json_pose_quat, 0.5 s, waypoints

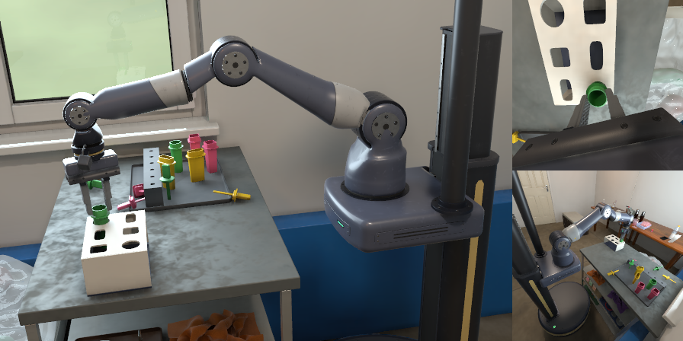R 711 -23 128, -2 0 -100, 97 25 -2, 32. Base. Camera 588 1259 683, -17 -92 -36, -98 20 -4
{"arm": {"position": [0.711, -0.023, 0.128], "rotation": [0.011, -0.613, -0.790, 0.006], "gripper": 0.032}, "base": [0.000, 0.000, 0.000]}

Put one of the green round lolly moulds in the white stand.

{"arm": {"position": [0.710, -0.022, 0.109], "rotation": [0.010, -0.613, -0.790, 0.005], "gripper": 0.023}, "base": [0.000, 0.000, 0.001]}
